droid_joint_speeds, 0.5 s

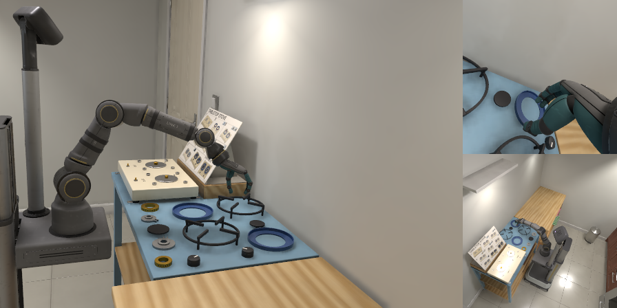R joints -8 22 -25 89 -10 30 27, 594 -146 145, 11 -7 -99, 84 -53 13, 40, tips 13 11 105, 18 64 105, 4 64 105. Torso joints 488. Base. Camera 45 -1389 605, 37 90 -24, 93 -36 7

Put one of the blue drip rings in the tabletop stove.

[-0.04, 0.41, -0.20, -0.18, -0.04, -0.12, 0.41, 0.72, 0.000, 0.015, 0.000, 0.000, -0.012, 0.000, 0.000, -0.011, 0.000, 0.000, 0.000, 0.000, 0.000]
